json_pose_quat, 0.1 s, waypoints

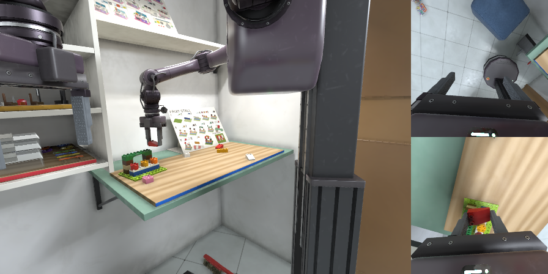R 499 -271 131, 0 0 -100, -98 17 0, 47. L 348 351 259, 0 0 -100, 0 -100 0, 110. Base. Camera 100 560 308, 19 -97 -17, -98 -19 -4
{"right": {"position": [0.499, -0.271, 0.131], "rotation": [0.002, -0.643, 0.766, 0.000], "gripper": 0.047}, "left": {"position": [0.348, 0.351, 0.259], "rotation": [0.000, 1.000, 0.000, -0.001], "gripper": 0.110}, "base": [0.000, 0.000, 0.000]}

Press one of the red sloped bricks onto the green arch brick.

{"right": {"position": [0.532, -0.234, 0.134], "rotation": [0.003, -0.552, 0.834, 0.004], "gripper": 0.037}, "left": {"position": [0.347, 0.350, 0.259]}, "base": [0.000, 0.000, -0.001]}
